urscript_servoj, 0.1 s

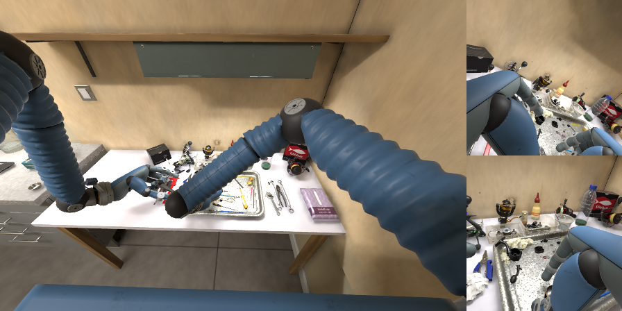R joints 95 -14 55 96 55 84 -9, 583 177 45, 28 26 -92, 75 -66 4, 24, tips 27 40 198, 28 109 200, 11 70 120, -18 65 106. L joints 114 19 -23 114 -72 81 79, 570 305 148, 7 -89 -44, -100 -9 4, 69, tips 26 -10 198, 26 -140 200, 11 -70 120, -19 -65 107. Torso joints 273. Camera 107 8 698, 78 2 -62, 3 -100 0
servoj([1.6514, -0.2455, 0.9656, 1.6792, 0.9530, 1.4718, -0.1568]) # right
rq_move(216) # right
set_thumb([0.027, 0.040, 0.198]) # right
set_index([0.028, 0.109, 0.200]) # right
set_middle([0.011, 0.070, 0.120]) # right
set_ring([-0.018, 0.065, 0.106]) # right
servoj([1.9934, 0.3234, -0.4054, 1.9892, -1.2647, 1.4194, 1.3737]) # left
rq_move(140) # left
set_thumb([0.026, -0.010, 0.198]) # left
set_index([0.026, -0.140, 0.200]) # left
set_middle([0.011, -0.070, 0.120]) # left
set_ring([-0.019, -0.065, 0.107]) # left
set_torso([0.273])

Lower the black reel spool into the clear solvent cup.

servoj([1.6524, -0.2423, 0.9639, 1.6875, 0.9503, 1.4732, -0.1509]) # right
rq_move(215) # right
set_index([0.027, 0.110, 0.200]) # right
set_middle([0.011, 0.070, 0.119]) # right
set_ring([-0.018, 0.065, 0.107]) # right
rq_move(141) # left
set_thumb([0.026, -0.009, 0.198]) # left
set_middle([0.010, -0.070, 0.120]) # left
